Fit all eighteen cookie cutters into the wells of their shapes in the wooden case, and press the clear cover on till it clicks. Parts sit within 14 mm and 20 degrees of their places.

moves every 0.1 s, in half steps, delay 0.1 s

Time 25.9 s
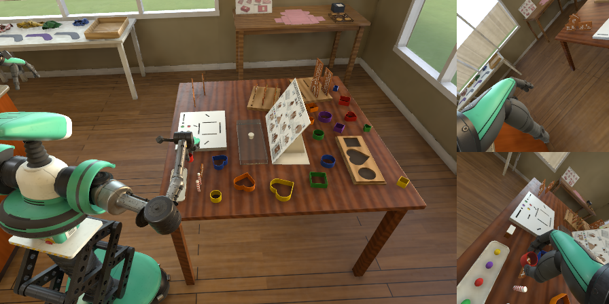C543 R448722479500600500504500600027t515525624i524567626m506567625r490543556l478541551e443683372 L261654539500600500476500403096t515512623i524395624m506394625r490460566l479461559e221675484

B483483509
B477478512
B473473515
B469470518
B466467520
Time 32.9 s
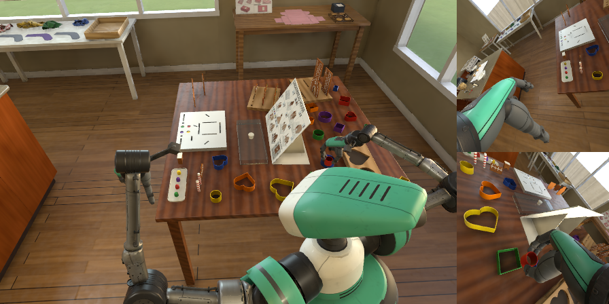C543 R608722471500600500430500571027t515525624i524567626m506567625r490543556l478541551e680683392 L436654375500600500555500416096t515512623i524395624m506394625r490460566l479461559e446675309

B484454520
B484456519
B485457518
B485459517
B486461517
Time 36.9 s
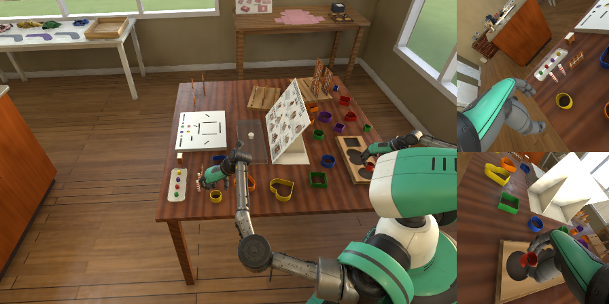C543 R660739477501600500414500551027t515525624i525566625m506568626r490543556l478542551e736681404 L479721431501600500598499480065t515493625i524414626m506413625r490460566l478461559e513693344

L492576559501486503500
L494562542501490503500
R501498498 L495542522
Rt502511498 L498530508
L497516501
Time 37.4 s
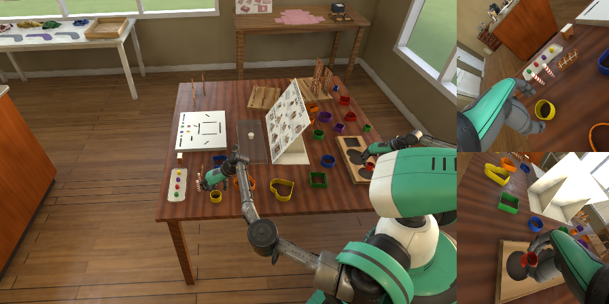C543 R660739477500600500414500551027t515525624i525566625m506568626r490543556l478542551e736681403 L477740445500600500600500491065t515493625i524414626m506413625r490460566l478461559e521699360

L498508499500498500500
hold
hold
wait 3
L501498498
hold
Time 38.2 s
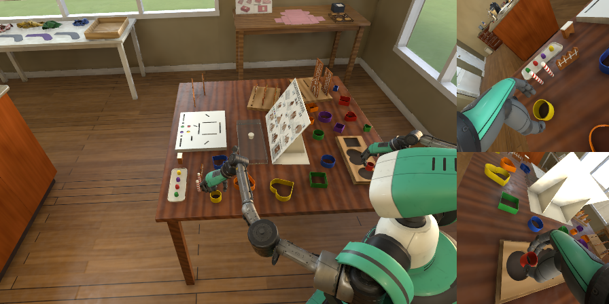C543 R660739477500600500414500551027t515525624i525566625m506567626r490543556l478542551e736681403 L477743446500600500600500492065t515493625i524414626m506413625r490460566l478461559e522700360

hold
hold
R503512499504500500500 L500512500
R504524500507500499500 L502526501
R504538500e500506500 L503534499
R501546498 L500534500t500497500i500502500m500503500
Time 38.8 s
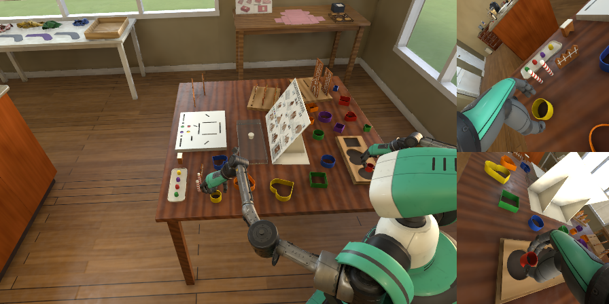C543 R661741477501600503414499551027t515525624i525566625m506567626r490543556l478542551e736681403 L477745445500600500600500492065t515493625i524414626m506413625r490460566l478461559e522701360

R500536500 L498526499t500492500i500508500m500508500
R500518500 L500516500t500488500i500511500m500512500
R500508500 Lt500489500i500512500m500512500
R500504500t502508498i499495499m500497499 Lt500499500i500501500m500501500
R500504500t501503500i500498500m500499500 L500500500t500495499i500501499m500500499r500500499l501500499
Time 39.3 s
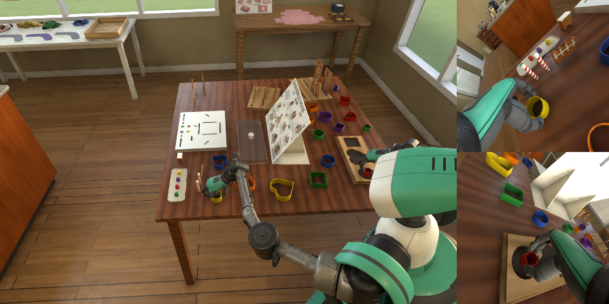C543 R661749477501600503414499551027t515525624i525566625m506567626r490543556l478542551e736681404 L477751446500600500600500492048t515485625i524422626m506422625r490460566l478461559e522704360

Rt500499500i500501500m500501500 Lt501490498i499502499m500502499r500500497l501500497
R501502498i500501500 Lt501489498i499504499m500504499
Rt500498500i500502500m500502500 Lt501489499i499507500m500507499r500500497
Rt500498500i500503500m500503500 Lt500490499r500500497l501500498
Rt500496500i500504500m500505500 Li500507499l501499498
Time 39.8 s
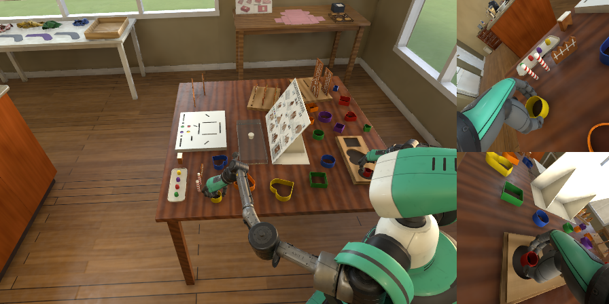C543 R661750477501600503414499551031t516523624i525568625m506569626r490543556l478542551e736681404 L477751446500600500600500492046t515483624i524422625m506422625r490460563l479461557e522704360

Rt500497500i500504500r500499502l500499501 Lt500489499r500500497l500499498
Ri499503500l501498503 Lr500500497l500500498
R500488500r500498506l501498506 L501494498
R500474500r500499504l500500504 L501488498t501488498m500505499r500499497l500499498
R501462503500502500500l500500502 L500476500
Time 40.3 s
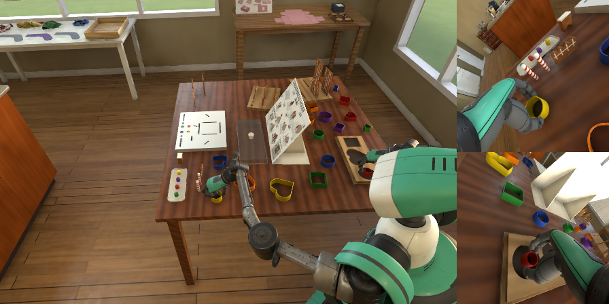C543 R661749477501600503414499551039t515520624i524573625m506574626r490541559l478540554e736681404 L477751445500600500600500492046t515484624i524424625m506423625r490460559l479460554e522704360

R502456505500504500500i500501500r500500502l500500502 L500464500500502500500
R507456522500508500500t499494500i500506500m500506500 L506458501500506500500r500499499l500499499
R513460541499514502500r500500502 L516458504500508500500
R522468566497522501500r500500502l501500501 L535458511500514500500e493482492
R530476590498528499500t500498500r500500502 L556460518500522500500r499499499l500500499e491484491
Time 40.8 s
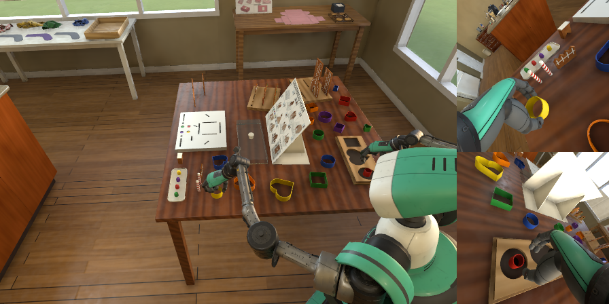C543 R662738482501600503418499557047t515516624i524578625m506578626r490541563l478540558e736681404 L479742446500600500599500489046t515484624i524424625m506423625r490458557l478458552e521701359

R535484606500536500500r500500502l500500501 L576468524500532500500e493492492
R538490617500544500500l500499501 L592476530501540498500e497498494
R540494622500550500500e478504568 L600480534501546498500e499500497
R540500622500554500500e474510572 L600488532500550500500e500504500
R541504623500554500500e468514574 L599492531500550500500e503504504
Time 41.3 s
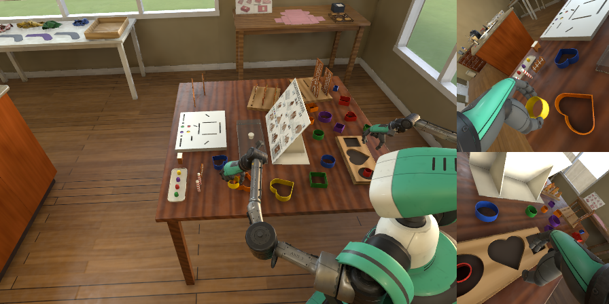C543 R672734510501600500443500582051t515514624i524579625m506580626r490541566l478539559e732681420 L500734453500600501591500458046t515484624i524424625m506423625r490458556l478458551e520698357

R541504623503554499500 L599494531499550497500
R540506622503554499500 L600496532499552497500
R541506625503552499500 L604496534501552498500
R539510620503544499500 L602496533500548500500t502488499r500499500
R535512609503536499500 L599496531500542500500e517498527
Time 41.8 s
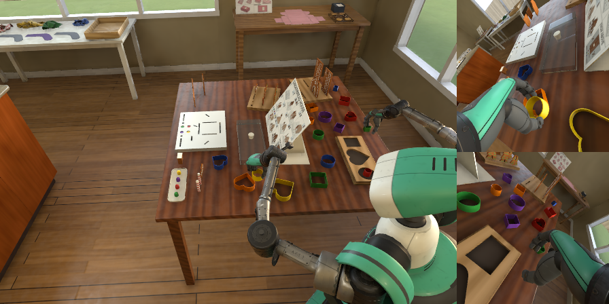C543 R684735544500600499490501599051t515514624i524579625m506580626r490541566l478539559e720687442 L528732462500600500561500420046t515484624i524424625m506423625r490458556l478458551e522700360

R531514591501528498500 L587494528501534498500e518494525
R524518571502520496500 L574496523501526498500
R514520546504512497500 L557496516501518498500
R507522522504506497500 L540498510500510500500
R503518506 L521498507500504500500
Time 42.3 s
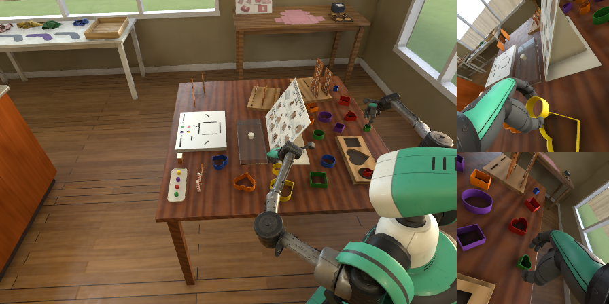C543 R691740565499600499513501599051t515514624i524579625m506580626r490541566l478539559e701694458 L550732469500600500534500406046t516484625i524424625m506423625r490457556l478458551e527700368

R502512501 L508498502
hold
hold
R505512498 L498500499
R511526497
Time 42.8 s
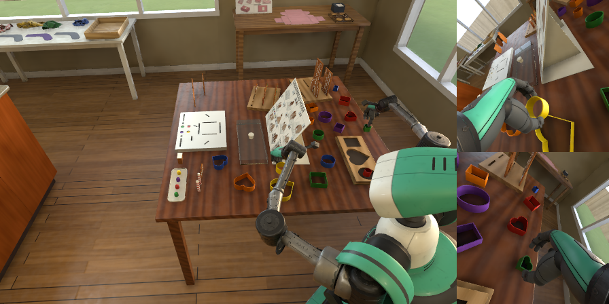C543 R691743566500600500514500599051t515514624i524579625m506580626r490541566l478539559e700695458 L553731470500600500533500406046t516484625i524424625m506423625r490457556l478458551e529700369

R510538498
R503542499t500503500i500497500m500496500
R500532500t500509500i500492500m500491500
R500518500t500512500i500488500m500487500
Rt500511500i500488500m500488500
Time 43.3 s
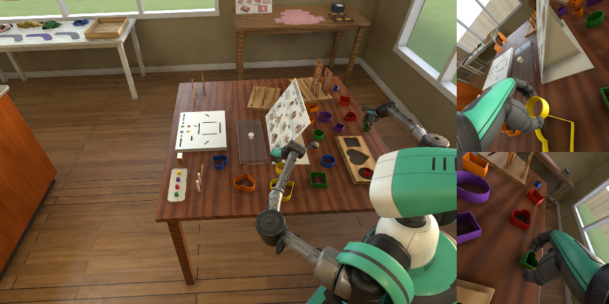C543 R693751566500600500514500599048t515515624i524578625m506578626r490541566l478539559e700698458 L553732470500600500533500406046t516484625i524424625m506423625r490457556l478458551e529700369

Rt500505500i500495500m500494499
Rt500501499i499499499m500499499
R500500500t501506498i499498499m500499498r500500499l500500499
Rt501511497i499496498m500496498r500500497l501500497
Rt501511498i499495499
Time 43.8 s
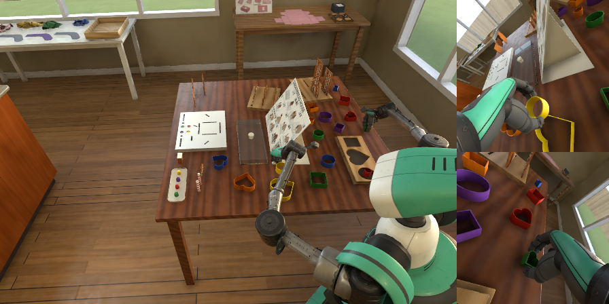C543 R693753566500600500514500599031t515523624i524569625m506568625r490541566l478539559e700698458 L553732470500600500533500406046t516484625i524424625m506423625r490457556l478458551e529700369

Rt501511498i499494499m500495499r500500497l501501497 L500496500
R501492498r500500497l501501497 L500488500
R501484498 L501474498
R498470499r500500497l500500498 L501452498
R496460498499498502500l500500498 L500434500
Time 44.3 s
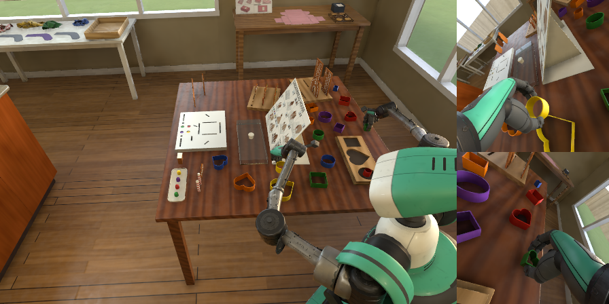C543 R693751566500600500514500599029t515524624i524569625m506567625r490541561l479540555e701697458 L553729470500600500533500406046t516484625i524424625m506423625r490457556l478458551e529698369

R490454493502494501500r500501497l500500498 L500426500
R482456484500490500500 L502428501e505460507
R463458467500486500500 L502446501502502501500
R441462453500480500500r499501498l500501499 L500464500
R423470437500470500500 L499482497
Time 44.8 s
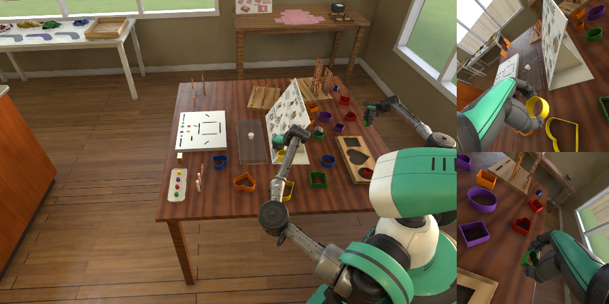C543 R688740562500600501507499600029t515524624i524569625m506567625r490541558l479540552e705694455 L553712470500600500532500405046t516484625i524424625m506423625r490457556l478458551e530690371

R410476426499462502500 L499494497
R401482421497458501500
R400488420497454501500r500501499l500501499
R398494419497452501500
R399496418499450502500 Lt500488499i499505500
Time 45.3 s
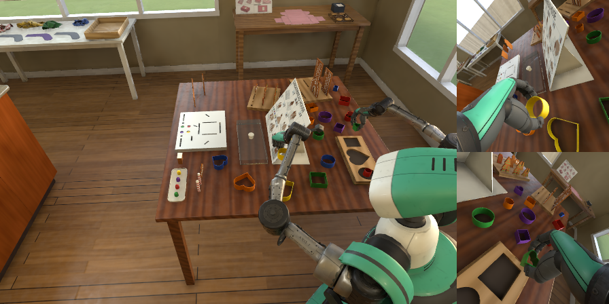C543 R666734546500600501477499597029t515524624i524569625m506567625r490542556l478541551e714689448 L553709470500600500532500405046t516484625i524424625m506423625r490457556l478458551e530689371

R399496418499450502500
R398494419499450502500
R398494419497450501500
R400496420497454501500
R403496422499458502500
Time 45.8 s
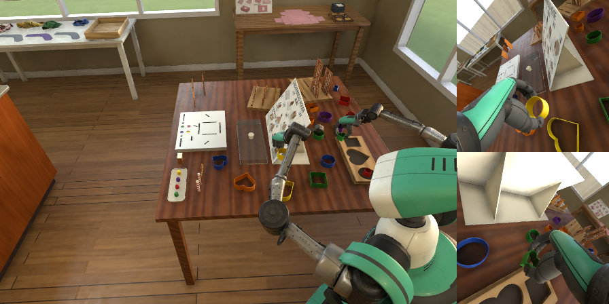C543 R636733522501600501432500574029t515524624i524569625m506567625r490543556l478542550e714689448 L553709470500600500532500405046t515484625i524423626m506423625r490457556l478458551e530689372

R406496426499464502500
R419496435497472501500e471510525
R433496447499478502500
R451496461499486502500
R467500472497492501500
